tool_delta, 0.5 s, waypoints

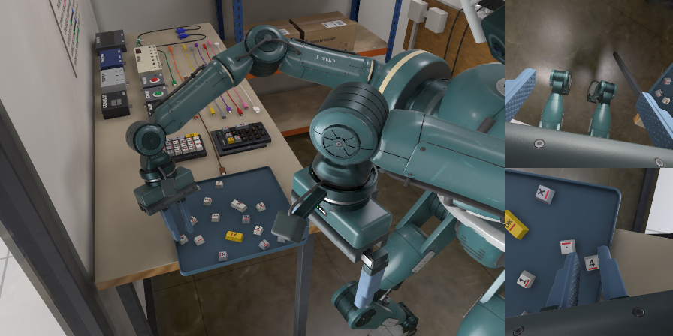R -169 623 553, 22 94 -27, -77 0 -64, 21. L 83 418 313, 0 100 0, -53 0 85, 110. Base. Camera 1465, -2 64 77, 100 4 0

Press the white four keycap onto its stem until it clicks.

R495499507500500500500 L500500500 B500500500
